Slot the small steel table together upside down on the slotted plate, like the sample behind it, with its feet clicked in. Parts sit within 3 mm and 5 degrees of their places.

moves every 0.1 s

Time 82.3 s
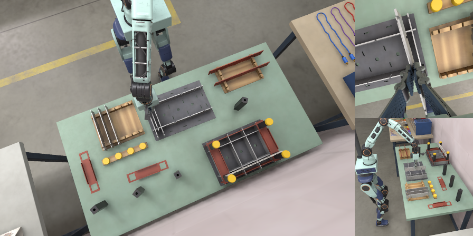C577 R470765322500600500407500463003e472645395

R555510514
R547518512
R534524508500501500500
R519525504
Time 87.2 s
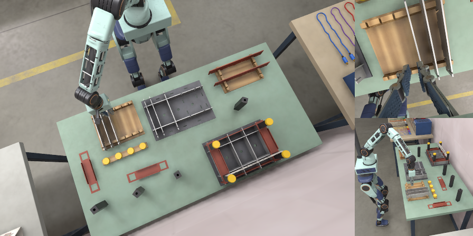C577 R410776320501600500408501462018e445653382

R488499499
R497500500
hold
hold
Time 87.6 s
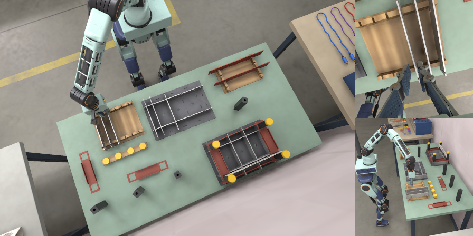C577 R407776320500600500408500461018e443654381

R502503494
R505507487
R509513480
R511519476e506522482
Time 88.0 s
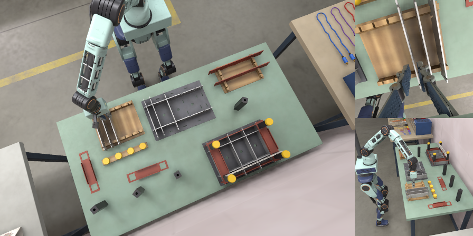C577 R409779314500600500408500461018e444658378

R509524480e505523482
R506526486499501500500
R503522493
R501517498
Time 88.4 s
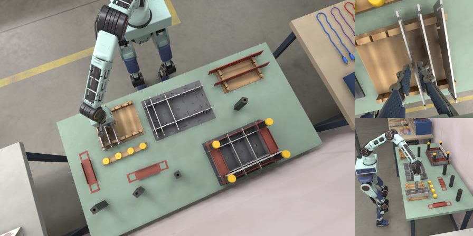C577 R411789308500600500407500462018e445667371

R500509500
hold
hold
R500500500500500500482
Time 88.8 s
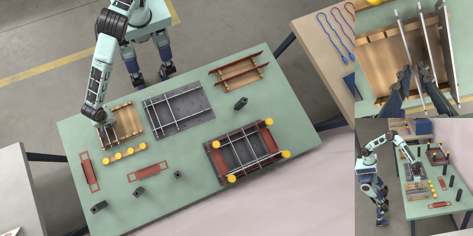C577 R411792308500600500407500462018e444668370

hold
hold
hold
hold
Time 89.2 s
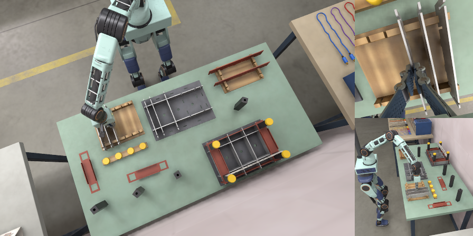C577 R411792308500600500407500462004e444668370

hold
hold
hold
R500490500
R501480501
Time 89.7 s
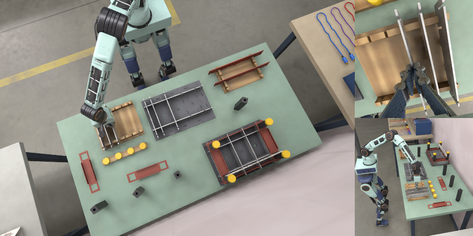C577 R411789308500600500407500462003e444667371

R504469501
R511464503
R527465507
R542471513
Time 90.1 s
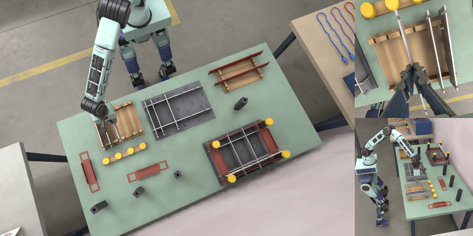C577 R420775310500600499407500462003e449658377

R553476515
R557480516
R558485517e529484521
R560488518501500499500
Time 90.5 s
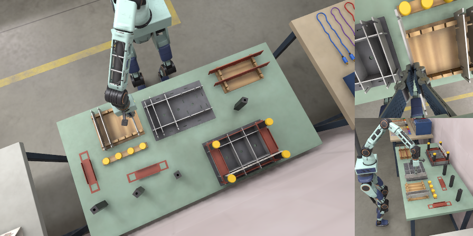C577 R445767317500600499407499462003e461649387

R560490518
R559492517
R560494517
R559496517
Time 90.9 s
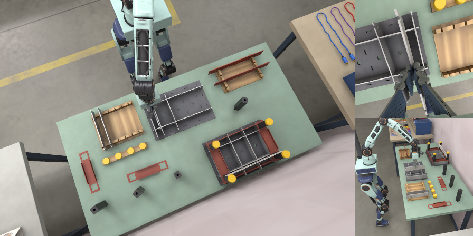C577 R472765324499600499407499462003e472644396

R559499517500501499500
R559501517
R560505518
R557510517e528509507
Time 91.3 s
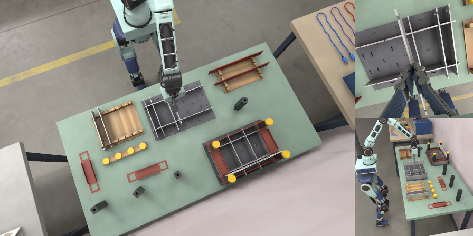C577 R498766331500600499407500463003e482644402

R550518514e528513502
R541524512
R523523506
R509519503
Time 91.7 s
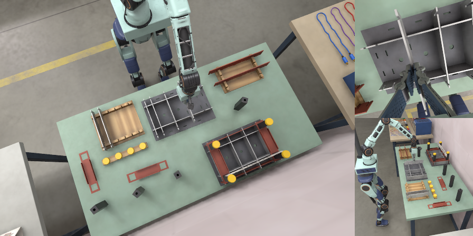C577 R513776335500600499407500463003e492650401

R502511501
hold
R499498500500500500500
hold
hold
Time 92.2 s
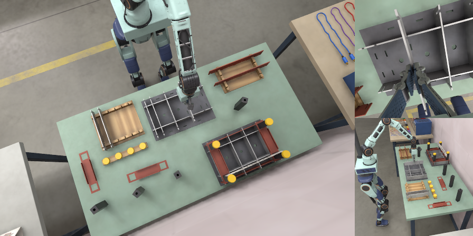C577 R513779335500600499407500463003e493651400

hold
R501500499500501501500
R501502499
R501504499
R500505500
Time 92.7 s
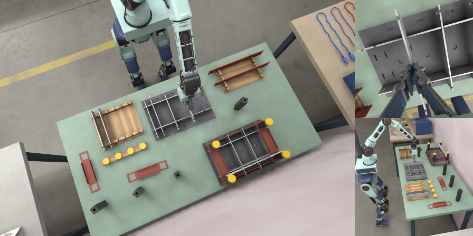C577 R514780335499600500407499464003e494652400

R500508500
R500511501
R499512500
R499513500
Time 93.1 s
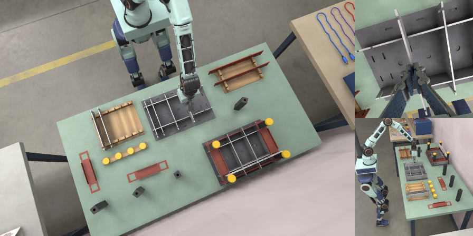C577 R513785335499600500407499464003e495655398

R500514500
R500514501
R500512500
R500509500
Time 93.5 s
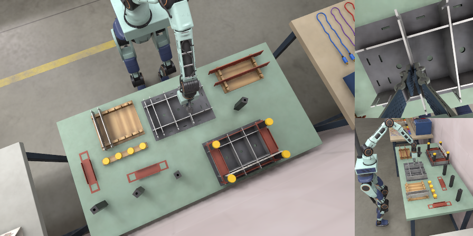C577 R513791335499600500407499464003e496658395

R500506500
R500505500
hold
hold
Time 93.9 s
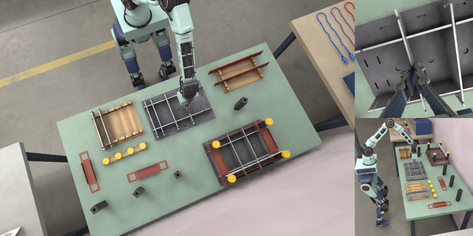C577 R513794335499600500407499464003e497660394

R500500500500500500512
hold
hold
hold
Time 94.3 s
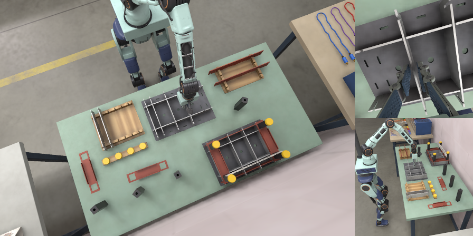C577 R514794335499600499407499464018e497660394

R500499501
R500492501
R499482500
R497472499
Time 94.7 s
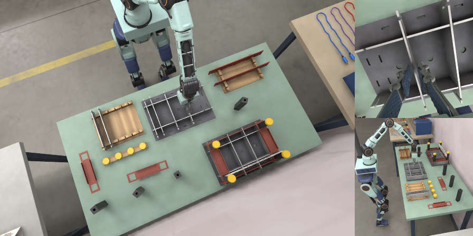C577 R513790335499600499407499464018e496657395

R493466499
R480469497
R466476493
R453483490
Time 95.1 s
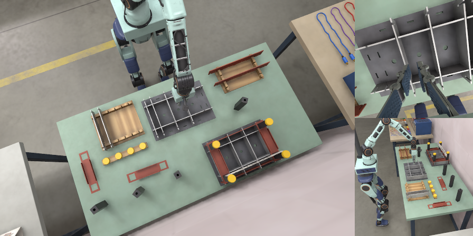C577 R505777334499600499407499464018e489649399

R446489490
R443494490500499500500
R442497489e478496492
R441500489
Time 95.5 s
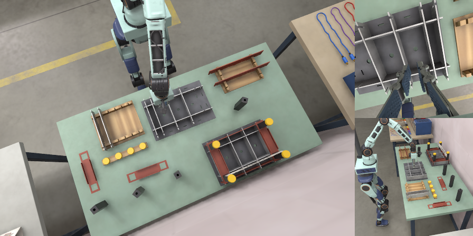C577 R479773329500600499407500463018e477646397

R443501489
R442501489
R441502489500499500500
R442503489
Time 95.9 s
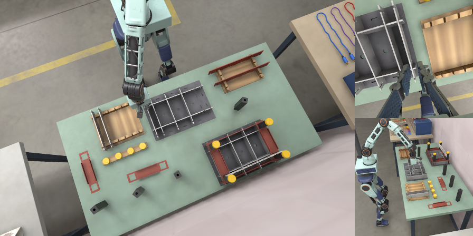C577 R454774325500600500407500463018e466646391

R442503489
R441503489500500501500
R443503489
R443503489
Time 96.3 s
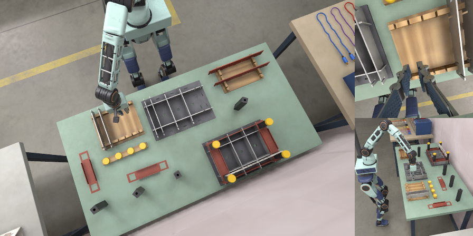C577 R428775321500600500407500462018e453650385

R442502489
R445501490500499500500e476514487
R451500491e478514489
R464500493
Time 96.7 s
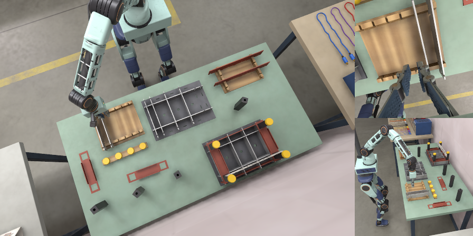C577 R404776317501600501408501462018e442657379

R476500496499500501500
R489500498
hold
R500500499
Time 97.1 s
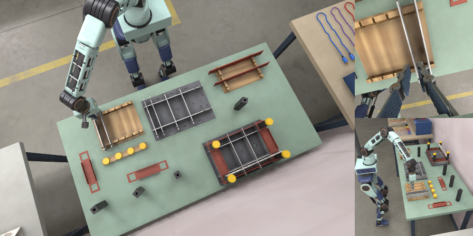C577 R397776316500600500408500461018e438658378

hold
R501500499
R503503495
R505506488
R508513481
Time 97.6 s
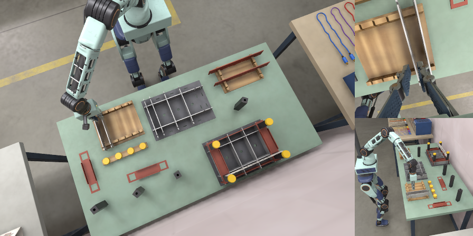C577 R398777313500600500408500462018e438660376

R511519476
R509524480
R506526487
R502523494
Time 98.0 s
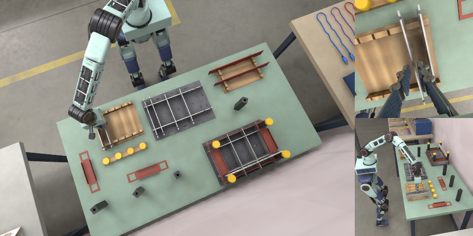C577 R402787305500600500408500461018e439670370

R500517498
R500509501
hold
hold
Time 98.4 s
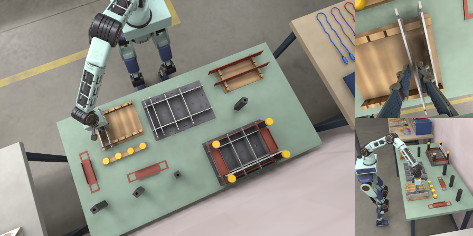C577 R402792304500600500408500461018e438672368

R500500499500501500482
hold
R500500500
hold
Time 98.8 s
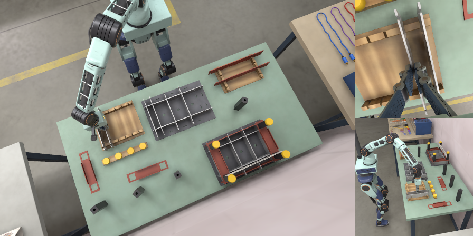C577 R402792304500600500407500462004e438673368

hold
hold
hold
hold
R500490500
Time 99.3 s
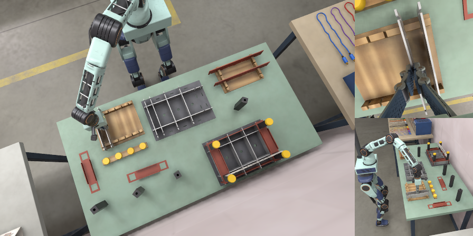C577 R402792304500600500407500462003e438672368

R501479500
R504467501
R511461504
R527461509
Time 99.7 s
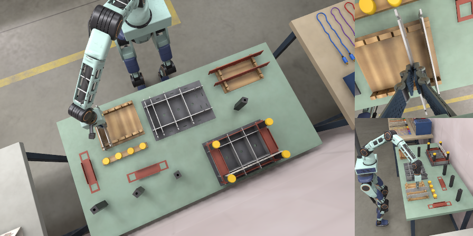C577 R404779305500600500407500462003e441665373

R543468514
R553475516e533473522
R558480518
R559484519
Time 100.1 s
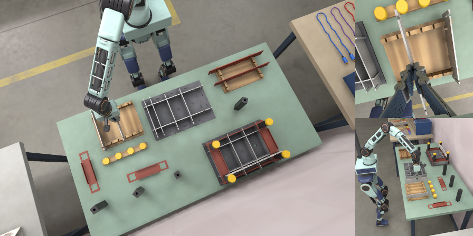C577 R426768311499600499407499462003e454652383

R560487519
R560490519
R560492519
R561494519
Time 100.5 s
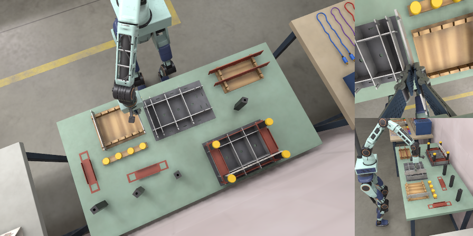C577 R453763319499600499407499463003e465645393

R560495519
R561497520
R560498519e524498515
R560499519501501499500
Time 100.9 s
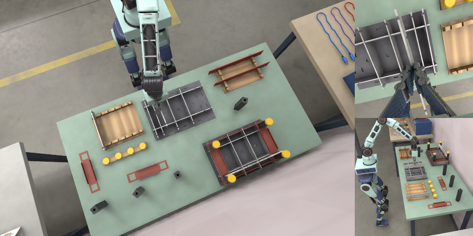C577 R480762327499600499407499463003e475643400

R561501519
R559504518500500500500
R560506519
R560509519
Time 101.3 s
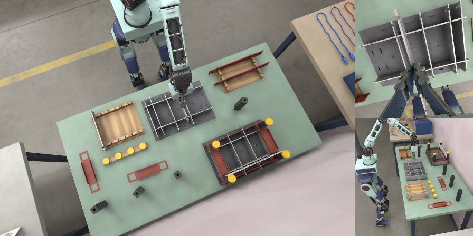C577 R507764335499600500407499463003e486644405

R559513518
R552519517
R543523514
R526523508
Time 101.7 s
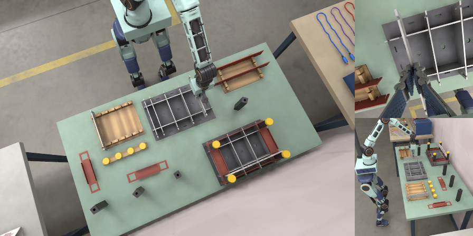C577 R530773342499600500407499463003e497651405

R510520503
R502510500
R499502500
hold
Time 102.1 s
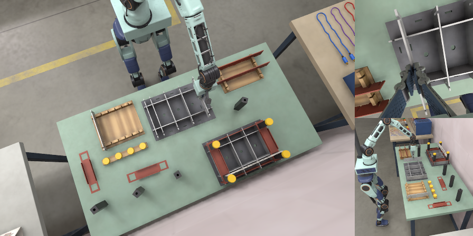C577 R533779343500600500407500463003e500654404

hold
R501500499500501500500
R501502499
R500504500500501500500
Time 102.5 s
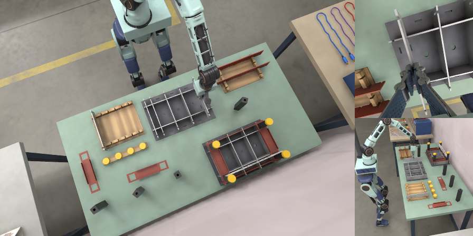C577 R533779342500600500407500464003e500654404

R500505500
R500508500
R500510500
R500512500e506507498
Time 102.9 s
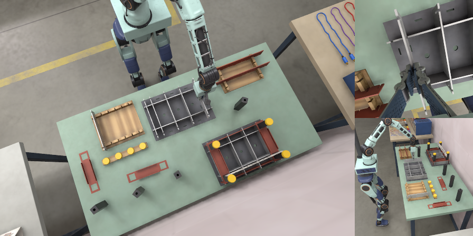C577 R533783342500600500406500465003e501656402

R500514500
R500515500
R499514500
R500511500
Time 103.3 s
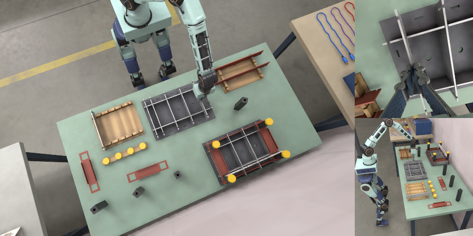C577 R533790342500600500406500465003e504660400

R500508500
R500506500
R500505500
R500502500
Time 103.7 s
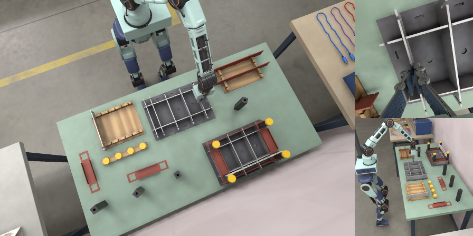C577 R533794342500600500406500465003e505662399

hold
hold
hold
R500501500500500500512
hold
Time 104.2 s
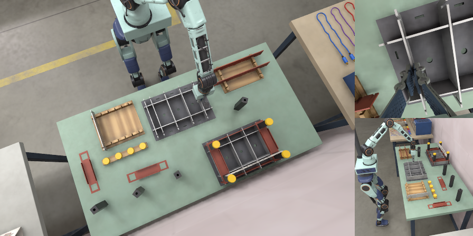C577 R533794342500600500406500465004e505662399

hold
hold
hold
hold
R500495500
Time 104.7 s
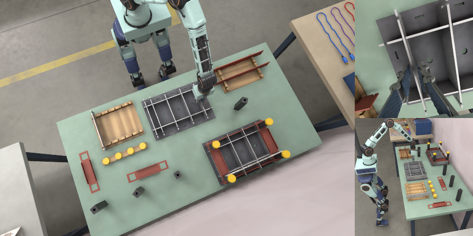C577 R533794342500600500406500465018e505662399

R500486500
R498476500
R495468500
R485467497
